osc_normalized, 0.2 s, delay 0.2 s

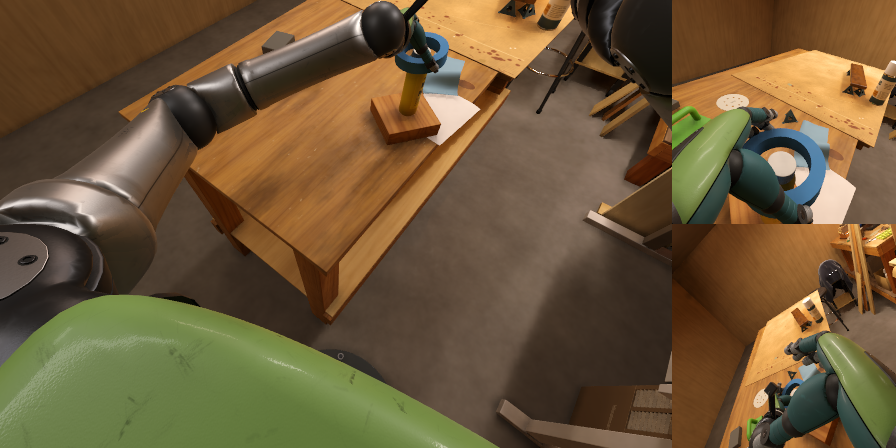R 518 45 459, 52 81 -27, 85 -53 2, 96, tips 15 -12 123, 21 106 124, 4 106 125, -13 107 122, -28 104 102. L 756 143 202, 51 -50 -70, -77 -63 -12, 96, tips 15 7 123, 23 -124 115, 5 -112 125, -13 -107 121, -39 -126 82. Camera 109 30 566, 44 22 -87, 45 -89 0

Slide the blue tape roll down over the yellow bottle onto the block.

[0.000, 0.000, 0.000, 0.000, 0.000, 0.000, -1.00, 0.000, 0.000, 0.000, 0.000, 0.000, 0.000, 0.000, 0.000, 0.000, 0.000, 0.000, 0.000, 0.000, 0.000, 0.000, -0.001, -0.001, -0.224, 0.000, 0.000, 0.000, -0.97, 0.000, 0.000, 0.000, 0.000, 0.000, 0.000, 0.000, 0.000, 0.000, 0.000, 0.000, 0.000, 0.000, 0.000, 0.000]
